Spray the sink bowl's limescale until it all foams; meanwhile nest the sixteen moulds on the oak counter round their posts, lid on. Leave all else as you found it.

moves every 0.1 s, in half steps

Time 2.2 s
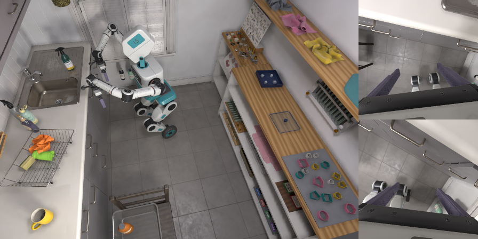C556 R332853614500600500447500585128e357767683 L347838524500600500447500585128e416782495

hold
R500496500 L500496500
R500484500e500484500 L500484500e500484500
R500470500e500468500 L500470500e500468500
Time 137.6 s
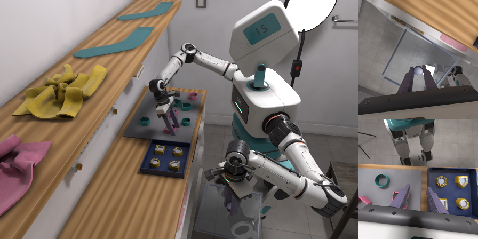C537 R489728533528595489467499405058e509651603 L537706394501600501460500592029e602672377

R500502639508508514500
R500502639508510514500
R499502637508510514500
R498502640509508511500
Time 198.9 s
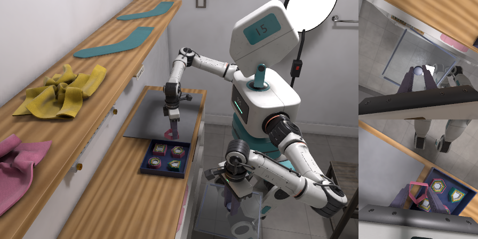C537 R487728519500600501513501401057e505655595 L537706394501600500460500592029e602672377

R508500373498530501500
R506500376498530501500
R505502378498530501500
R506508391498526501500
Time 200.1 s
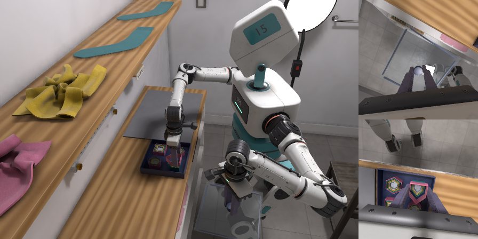C537 R489732480501600500481500402057e504658553 L537706394501600500460500592029e602672377

R498514501
R496528502501500502500
R498534501
R500532500
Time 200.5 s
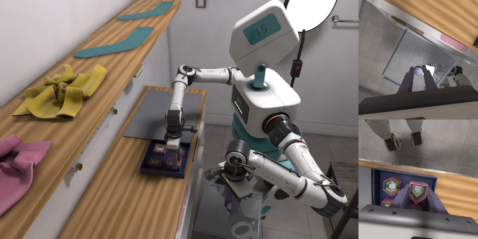C537 R489737480500600500481500402057e503660553 L537706394501600500460500592029e602672377

R500530500
R500526500
R501516502
R501506502500498500497
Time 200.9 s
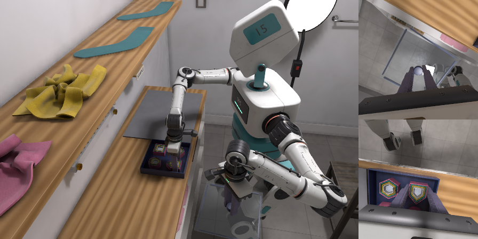C537 R489742480500600500481500402058e503663553 L537706394501600500460500592029e602672377

hold
R500500500500500500500
hold
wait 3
R500500500500500500510 L486504528
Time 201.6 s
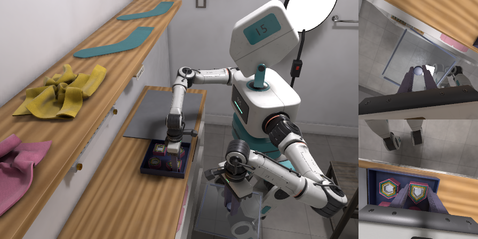C537 R489742480500600500481500402058e503663553 L537706395501600500460500592029e602672377

R500494500500500500507 L468510559500498500500
R499466503 L453516585e447462503
R498436512 L444518599500498500500e431452507
R500430546e500454546 L441516607501496502500e417454513
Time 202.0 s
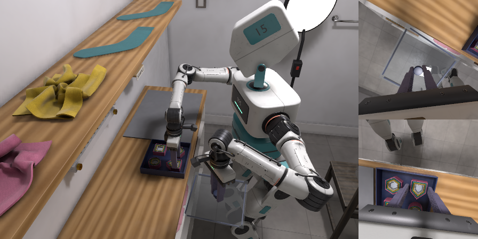C537 R489733482500600500481500402065e503659554 L526710413501600499459501591029e590664377

R499442585501498497500 L441520612e411458520
R500460613502498495500 L438520611503498501500e405456531
R501478626502500495500 L438518611501498502500
R503486631502500495500 L440520610501498502500
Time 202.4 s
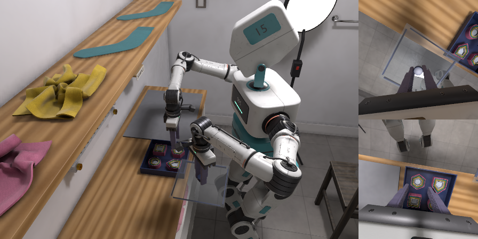C537 R488725506502600501482501402065e502652576 L513715437501600499457501590029e569655384

R506488632 L438518611501496502500
R506488632503500497500 L437518609e403478569
R507488631 L437520609503498501500e409482577
R509490631 L437520609503498501500e414490584
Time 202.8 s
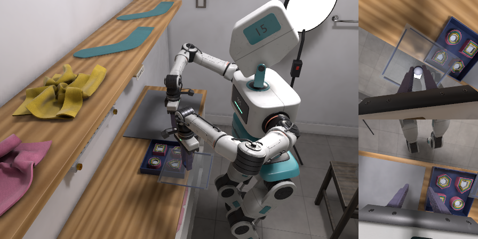C537 R490722535503600501482502402065e509652603 L500720461502600500455501589029e547650399

R509490631502502499500 L438520611501496502500e419498591
R511490630 L438518611e427504596
R514490626502502499500 L438518606502498504500e437508598
R513492614503502501500 L444516595e449512591
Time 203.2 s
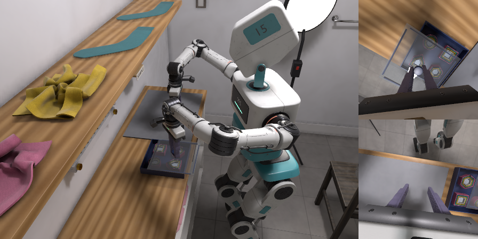C537 R492720562503600501481502402065e523656626 L487724484501600500453501588029e530650420

R510494596503502501500 L453512580501498502500e462510581
R508496570 L466508558
R507496547502502499500 L477506538
R503496523 L486502519
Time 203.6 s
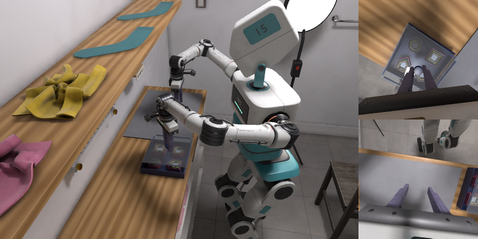C537 R494719576502600501479502402065e534660636 L480726495501600500452501588029e524653434

R501498508
hold
hold
hold
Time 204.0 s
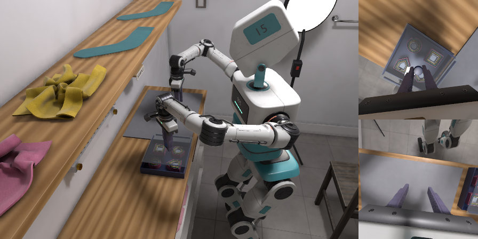C537 R494719576502600502479502402065e535660637 L480726496500600500452500588029e524653435

L494510496504498498500
L489518494505498496500
L491520493
L494516496503500497500
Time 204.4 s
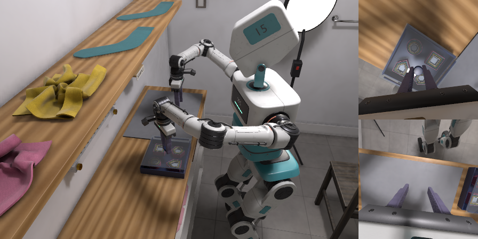C537 R494719576502600502479503402065e534660637 L478730495503600502452499588029e523656434

L497514497
L497512499
L498510501
L498506501
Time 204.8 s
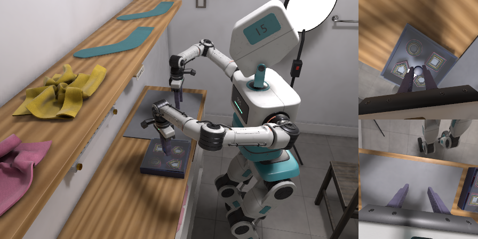C537 R494719576502600502479502402065e534660637 L478732494503600503451499587029e523658434

L497502497
L496498495
L497500497498500501500
L499502498
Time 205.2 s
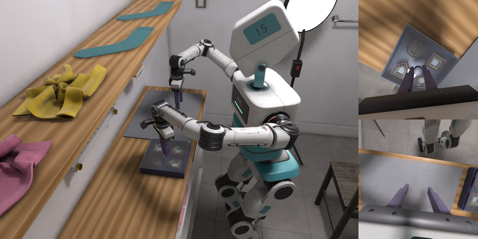C537 R494719576502600502479502402065e534660637 L477733494503600503452499588029e523658434

L500506500497500503500
L500508500498498505500
L502508499
L502508499499500503500
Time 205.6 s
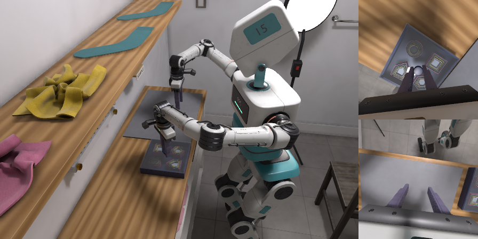C537 R494719576502600502479502402065e534660637 L477734494500600501452499588029e523658434

hold
hold
L500504500
hold
hold
L500500500500500500500
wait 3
L500500500500500500540
L500500500500500500540
L500500500500500500540
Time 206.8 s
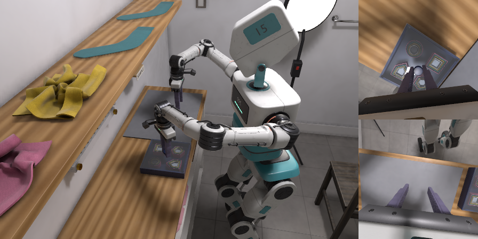C537 R494719576502600502479502402065e534660637 L477734494500600500452500588029e523658435

L500500500500500500540
L500500500500500500540
L500500500500500500520
hold
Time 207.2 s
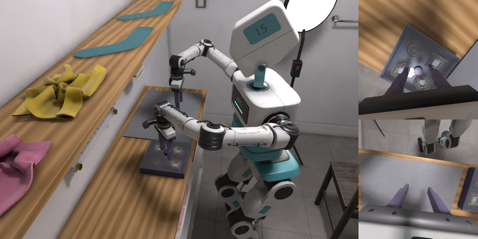C537 R494719576502600502479502402065e534660637 L477734494500600500452500588070e523658435

hold
L500488500
L500460500
L510430498
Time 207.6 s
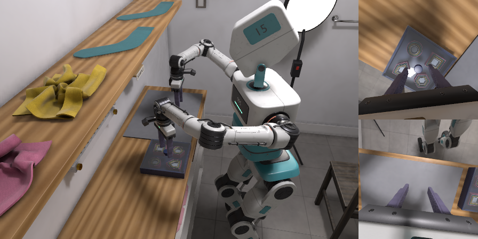C537 R494719576502600502479502402065e534660637 L477729494500600500452500588070e523656435

L538412493502498499500
L562410487e531446461
L574428484500500500500e534450457
R500500500 L572450485e530464463
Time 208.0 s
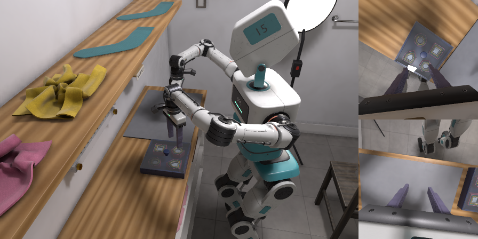C537 R494719576502600502479502402065e534660637 L491711491499600501452499587070e529646427

L554466490
L534480492
L516492497
hold
